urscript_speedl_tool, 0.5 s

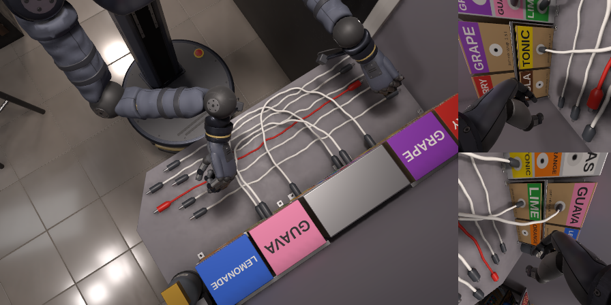R -55 962 114, -59 65 -48, 67 7 -74, 14, tips 15 26 124, 15 67 125, 6 44 74, -10 40 66, -21 39 60. L 447 1008 404, 71 67 18, -23 -2 97, 14, tips 15 -26 124, 15 -68 126, 7 -43 74, -10 -41 66, -22 -39 59. Camera 1117, 0 98 20, 100 0 0

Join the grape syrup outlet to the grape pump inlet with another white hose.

speedl(in_tool([0.033, 0.042, 0.148, 0.13, 0.14, 0.41]), a=5) # right
rq_move(217) # right
set_thumb([0.000, 0.000, 0.000]) # right
set_index([0.000, 0.000, 0.000]) # right
set_middle([0.000, 0.000, 0.000]) # right
set_ring([0.000, 0.000, 0.000]) # right
set_little([0.000, 0.000, 0.000]) # right
speedl(in_tool([0.003, 0.003, 0.071, -0.31, 0.07, -0.46]), a=5) # left
rq_move(217) # left
set_thumb([0.000, 0.000, 0.000]) # left
set_index([0.000, 0.000, 0.000]) # left
set_middle([0.000, 0.000, 0.000]) # left
set_ring([0.000, 0.000, 0.000]) # left
set_little([0.000, 0.000, 0.000]) # left
